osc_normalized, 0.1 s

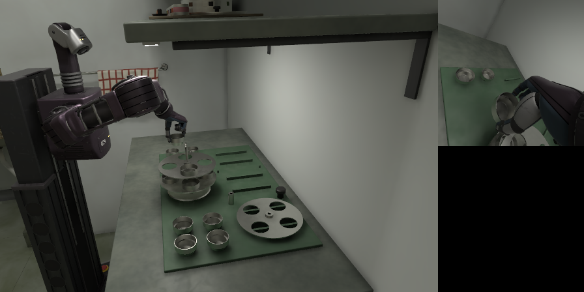R 371 42 1014, 0 0 -100, 73 69 0, 35, tips 13 7 105, 12 70 105, 6 38 52, -9 36 47, -18 35 43. Base. Camera 499 -1017 1424, 3 92 -39, 100 -4 -3

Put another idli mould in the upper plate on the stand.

[0.056, -0.135, 0.002, 0.008, -0.001, 0.068, 0.52, 0.000, 0.000, 0.000, 0.000, 0.000, 0.000, 0.000, 0.000, 0.000, 0.000, 0.000, 0.000, 0.000, 0.000, 0.000, 0.000, 0.000, 0.000]
